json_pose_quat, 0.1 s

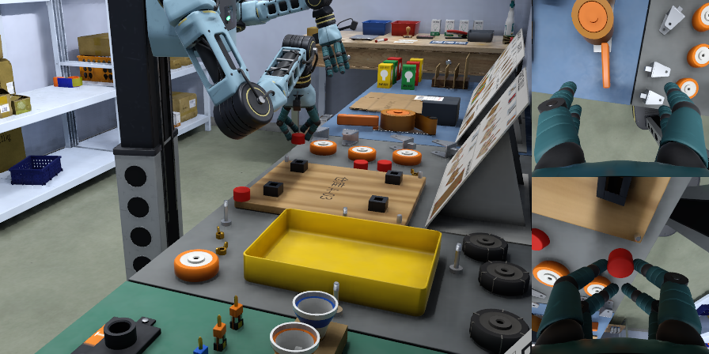R 287 24 930, 0 22 -98, -100 -3 0, 29, tips 19 -23 131, 19 23 131, -19 9 127, -19 -10 128. L 382 380 1036, 30 -8 -95, -11 -99 5, 112, tips 19 66 131, 19 -66 131, -19 -66 131, -19 66 131. Base. Camera 389 -1394 1316, -12 93 -34, 99 13 -1
{"right": {"position": [0.287, 0.024, 0.930], "rotation": [0.079, -0.713, 0.692, 0.079], "gripper": 0.029, "thumb": [0.019, -0.023, 0.131], "index": [0.019, 0.023, 0.131], "middle": [-0.019, 0.009, 0.127], "ring": [-0.019, -0.010, 0.128]}, "left": {"position": [0.382, 0.380, 1.036], "rotation": [0.033, 0.986, -0.051, 0.154], "gripper": 0.112, "thumb": [0.019, 0.066, 0.131], "index": [0.019, -0.066, 0.131], "middle": [-0.019, -0.066, 0.131], "ring": [-0.019, 0.066, 0.131]}, "base": [0.000, 0.000, 0.000]}

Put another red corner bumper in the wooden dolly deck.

{"right": {"position": [0.260, 0.008, 0.948], "rotation": [0.065, -0.822, 0.557, 0.101], "gripper": 0.015, "thumb": [0.019, -0.017, 0.130], "index": [0.019, 0.014, 0.129], "middle": [-0.019, 0.014, 0.129], "ring": [-0.019, -0.015, 0.129]}}
